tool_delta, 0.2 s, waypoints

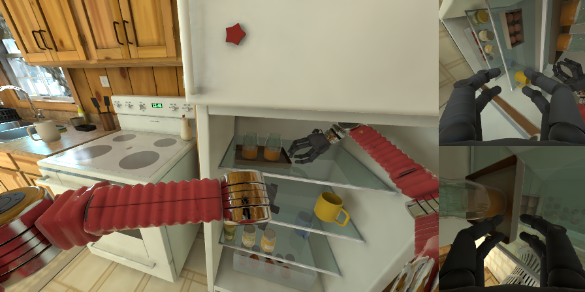R 351 329 602, -61 73 31, 77 64 0, 28, tips 18 -21 146, 18 22 146, -18 22 147, -18 -22 147. L 129 333 317, 38 70 61, 37 -72 59, 39, tips 19 28 146, 18 -27 146, -18 -27 146, -18 27 147. Camera 421, 0 42 91, 100 0 0

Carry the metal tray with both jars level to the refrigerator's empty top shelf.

R487497487507497498499t500500500i500499500m500500501r500500500 L500500500500500500499t500500500i500500500m500499500r500499499
